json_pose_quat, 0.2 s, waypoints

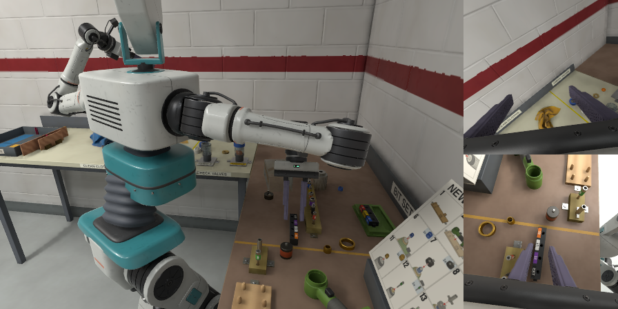R 284 -365 57, -33 -21 -92, -53 85 -1, 35. L 359 482 467, 88 15 -45, 4 -97 -24, 128. Base. Camera -379 -713 564, 69 62 -38, 66 -75 -2
{"right": {"position": [0.284, -0.365, 0.057], "rotation": [0.193, 0.267, -0.942, 0.058], "gripper": 0.035}, "left": {"position": [0.359, 0.482, 0.467], "rotation": [0.115, -0.850, 0.048, -0.511], "gripper": 0.128}, "base": [0.000, 0.000, 0.000]}

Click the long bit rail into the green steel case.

{"right": {"position": [0.283, -0.367, 0.046], "rotation": [0.196, 0.265, -0.942, 0.056]}}
